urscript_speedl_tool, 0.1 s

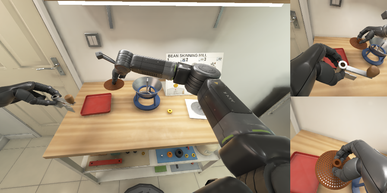R -179 362 523, -42 91 1, -1 -1 100, 17, tips 15 32 124, 23 64 125, 6 63 125, -10 43 56, -22 41 51. L -339 289 290, 68 71 17, 25 0 -97, 17, tips 15 -32 123, 24 -64 125, 6 -63 125, -11 -43 56, -22 -42 51. Base. Head -20 41. Camera 550, 1 68 73, 100 -1 0

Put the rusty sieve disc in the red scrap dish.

speedl(in_tool([0.130, -0.017, 0.200, 0.06, -0.05, -0.17]), a=5) # right
rq_move(250) # right
set_thumb([0.000, 0.000, 0.000]) # right
set_index([0.000, 0.000, 0.000]) # right
set_middle([0.000, 0.000, 0.000]) # right
set_ring([0.000, 0.000, 0.000]) # right
set_little([0.000, 0.000, 0.000]) # right
speedl(in_tool([0.000, 0.000, 0.000, 0.00, 0.00, 0.00]), a=5) # left
rq_move(249) # left
set_thumb([0.000, 0.000, 0.000]) # left
set_index([0.000, 0.000, 0.000]) # left
set_middle([0.000, 0.000, 0.000]) # left
set_ring([0.000, 0.000, 0.000]) # left
set_little([0.000, 0.000, 0.000]) # left
set_base([0.000, 0.000, 0.00])
set_head([0.00, 0.00])
